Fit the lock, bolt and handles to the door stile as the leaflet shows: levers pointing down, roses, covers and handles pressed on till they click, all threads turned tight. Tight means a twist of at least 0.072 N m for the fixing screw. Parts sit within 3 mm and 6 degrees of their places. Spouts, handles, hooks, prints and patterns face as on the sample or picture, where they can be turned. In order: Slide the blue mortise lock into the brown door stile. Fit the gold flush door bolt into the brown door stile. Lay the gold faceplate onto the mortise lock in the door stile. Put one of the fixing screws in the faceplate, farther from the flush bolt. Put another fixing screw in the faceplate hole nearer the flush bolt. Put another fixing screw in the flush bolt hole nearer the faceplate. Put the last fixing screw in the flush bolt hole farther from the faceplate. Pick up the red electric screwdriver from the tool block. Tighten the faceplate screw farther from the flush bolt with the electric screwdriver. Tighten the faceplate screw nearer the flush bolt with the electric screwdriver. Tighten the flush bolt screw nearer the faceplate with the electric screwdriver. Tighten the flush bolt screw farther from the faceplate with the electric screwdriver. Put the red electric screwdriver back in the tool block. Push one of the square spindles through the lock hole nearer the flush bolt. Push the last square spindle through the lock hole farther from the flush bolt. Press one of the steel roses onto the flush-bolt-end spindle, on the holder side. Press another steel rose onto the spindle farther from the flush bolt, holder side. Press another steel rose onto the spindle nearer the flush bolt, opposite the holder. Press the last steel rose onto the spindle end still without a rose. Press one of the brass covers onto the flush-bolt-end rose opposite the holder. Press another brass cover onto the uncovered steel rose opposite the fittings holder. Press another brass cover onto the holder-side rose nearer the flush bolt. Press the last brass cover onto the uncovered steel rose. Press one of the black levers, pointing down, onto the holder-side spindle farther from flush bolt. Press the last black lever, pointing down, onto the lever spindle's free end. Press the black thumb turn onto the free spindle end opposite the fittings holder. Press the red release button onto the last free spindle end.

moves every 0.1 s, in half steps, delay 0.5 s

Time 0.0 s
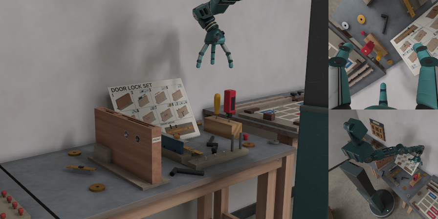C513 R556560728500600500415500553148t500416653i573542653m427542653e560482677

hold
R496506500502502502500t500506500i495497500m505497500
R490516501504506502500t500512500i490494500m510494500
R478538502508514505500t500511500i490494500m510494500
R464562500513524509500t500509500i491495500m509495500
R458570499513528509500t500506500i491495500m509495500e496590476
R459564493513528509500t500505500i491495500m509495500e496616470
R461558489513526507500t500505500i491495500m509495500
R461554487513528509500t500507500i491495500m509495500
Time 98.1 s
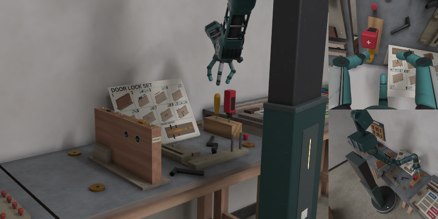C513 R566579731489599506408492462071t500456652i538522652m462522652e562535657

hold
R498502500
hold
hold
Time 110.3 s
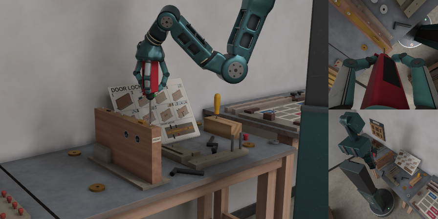C513 R487562589497600501580503440039t500476651i527516651m476514651e553546588

hold
hold
hold
hold
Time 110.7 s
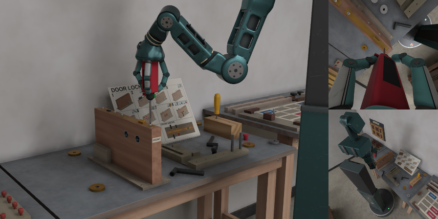C513 R487562589497600501580503440039t500476651i527516651m476514651e553546588

hold
hold
R500520500
hold
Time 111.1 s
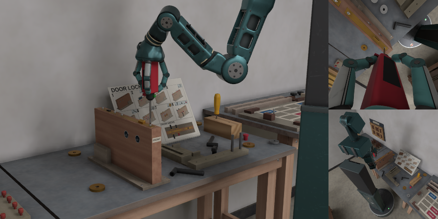C513 R487563589497600501580503440039t500476651i527516651m476514651e553546588

R500520502
hold
hold
R500520500
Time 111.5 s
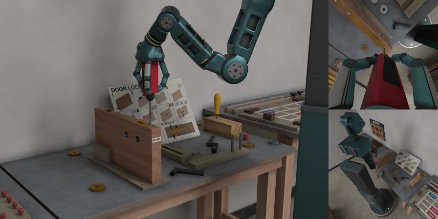C513 R487563589497600501580503440039t500476651i527516651m476514651e553546588

hold
hold
hold
R500518500
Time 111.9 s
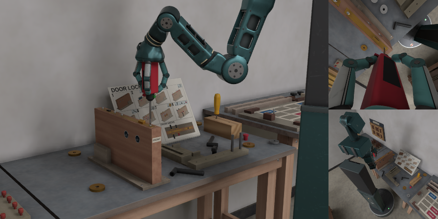C513 R487563589497600501580503440039t500476651i527516651m476514651e554546588

hold
hold
hold
R500520502
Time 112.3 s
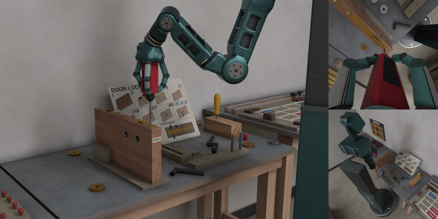C513 R487563589497600501580503440039t500476651i527516651m476514651e554546588

hold
hold
hold
R500514500500502498500
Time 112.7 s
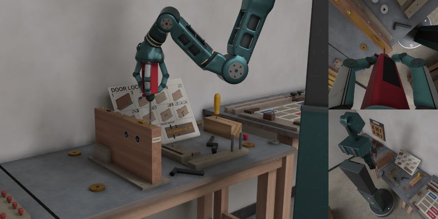C513 R487563589497600501581503441038t500476651i527516651m476514651e554546588

R500508500500500498500
R500500500
R502490502500500498500
R502480500
R502468502500500500500
R500458504
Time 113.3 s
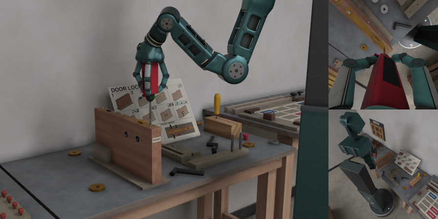C513 R487563589497600501581503441039t500476651i527516651m476514651e554546588

R493462513
R472474534
R452490557
R437500577500502500500
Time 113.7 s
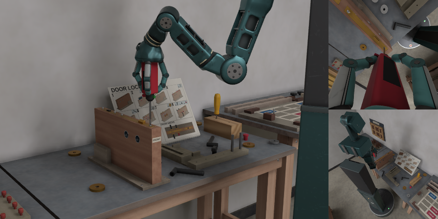C513 R486563589498600501581502442039t500476651i527516651m476514651e553546588

R432500585
R430498589500502500500
R432498589
R437498581502502502500
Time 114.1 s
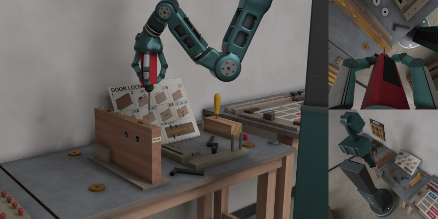C513 R485555592498600501581503442039t500476651i527516651m476514651e547544588

R447498568
R461502547500502502500
R478506528
R491506511
